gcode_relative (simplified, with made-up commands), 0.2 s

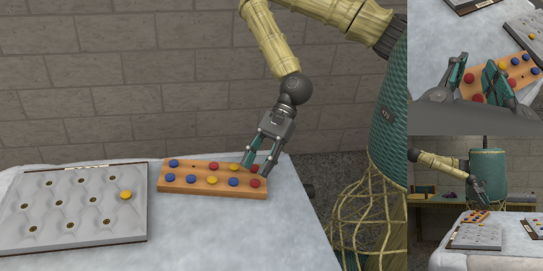R 553 51 97, 52 52 -67, 70 -71 0, 40. Camera 750 689 681, -7 -80 -60, -100 9 0

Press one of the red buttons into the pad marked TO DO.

G91 G1 X0.3 Y1.1 Z-3.6
